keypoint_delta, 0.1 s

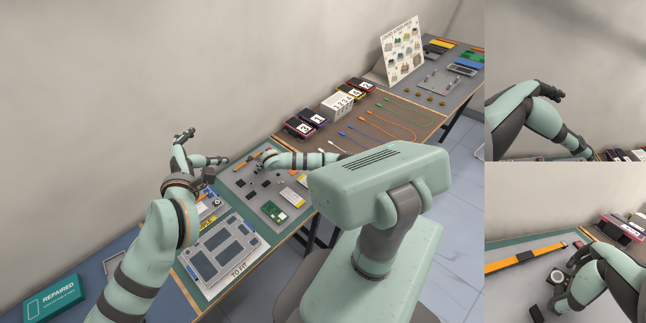R 20 936 845, -37 91 16, 38 -1 92, 22, tips 13 16 90, 14 63 91, 5 37 62. L -101 379 400, 54 37 75, 73 24 -64, 81, tips 13 10 103, 18 -89 104, 3 -89 105. Base. Camera 942, -5 73 68, 100 7 0

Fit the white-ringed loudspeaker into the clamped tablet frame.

R499504500502501505498501497t500500500i500500500m500500500 L500500500 B500500500
